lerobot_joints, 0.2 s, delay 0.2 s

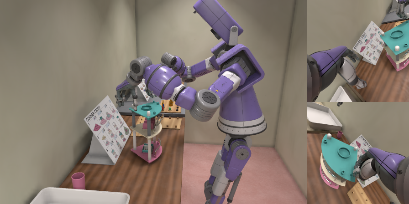R joints 58 37 -46 124 50 -90 34, 413 -68 1109, -1 1 -100, 86 50 0, 9, tips 15 36 124, 24 60 125, 6 61 125, -11 43 56. L joints 60 61 -29 97 82 -82 -10, 475 316 1172, 0 0 -100, -83 56 0, 76, tips 15 -1 124, 24 -92 125, 7 -92 125, -10 -41 66. Torso joints 541. Base. Camera 202 1408 1566, 14 -94 -32, -99 -14 -1
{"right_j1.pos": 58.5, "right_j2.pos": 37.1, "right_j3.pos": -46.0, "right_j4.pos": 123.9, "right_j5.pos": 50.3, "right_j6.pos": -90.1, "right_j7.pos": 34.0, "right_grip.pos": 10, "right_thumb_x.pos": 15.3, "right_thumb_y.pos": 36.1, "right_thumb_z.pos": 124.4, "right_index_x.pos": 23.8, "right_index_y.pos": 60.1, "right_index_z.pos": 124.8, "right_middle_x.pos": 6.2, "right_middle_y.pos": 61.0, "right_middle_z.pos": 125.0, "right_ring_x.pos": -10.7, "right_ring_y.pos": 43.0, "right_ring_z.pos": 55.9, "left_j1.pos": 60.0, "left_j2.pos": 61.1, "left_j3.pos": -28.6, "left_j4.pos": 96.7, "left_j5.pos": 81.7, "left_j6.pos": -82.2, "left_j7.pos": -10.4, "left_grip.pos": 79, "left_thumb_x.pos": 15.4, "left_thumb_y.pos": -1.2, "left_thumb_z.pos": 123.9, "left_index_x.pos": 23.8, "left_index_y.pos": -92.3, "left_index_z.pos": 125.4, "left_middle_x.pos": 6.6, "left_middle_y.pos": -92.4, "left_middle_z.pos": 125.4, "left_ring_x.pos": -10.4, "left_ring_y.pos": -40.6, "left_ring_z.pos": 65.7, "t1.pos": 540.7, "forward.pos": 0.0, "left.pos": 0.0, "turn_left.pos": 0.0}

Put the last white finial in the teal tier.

{"right_j1.pos": 55.7, "right_j2.pos": 37.9, "right_j3.pos": -47.1, "right_j4.pos": 124.0, "right_j5.pos": 47.9, "right_j6.pos": -87.5, "right_j7.pos": 33.6, "right_grip.pos": 0, "right_thumb_x.pos": 16.4, "right_thumb_y.pos": 49.6, "right_thumb_z.pos": 120.2, "right_index_x.pos": 22.4, "right_index_y.pos": 53.5, "right_index_z.pos": 122.5, "right_middle_x.pos": 5.9, "right_middle_y.pos": 54.4, "right_middle_z.pos": 122.7, "right_ring_x.pos": -10.8, "right_ring_y.pos": 43.1, "right_ring_z.pos": 55.9, "left_j1.pos": 60.0, "left_j2.pos": 61.1, "left_j3.pos": -28.6, "left_j4.pos": 96.7, "left_j5.pos": 81.7, "left_j6.pos": -82.2, "left_j7.pos": -10.5, "left_grip.pos": 80, "left_thumb_x.pos": 15.5, "left_thumb_y.pos": -1.1, "left_thumb_z.pos": 123.9, "left_index_x.pos": 23.8, "left_index_y.pos": -92.0, "left_index_z.pos": 125.5, "left_middle_x.pos": 6.6, "left_middle_y.pos": -92.5, "left_middle_z.pos": 125.3, "left_ring_x.pos": -10.4, "left_ring_y.pos": -40.6, "left_ring_z.pos": 65.8, "t1.pos": 540.7, "forward.pos": 0.2, "left.pos": 0.0, "turn_left.pos": 0.0}
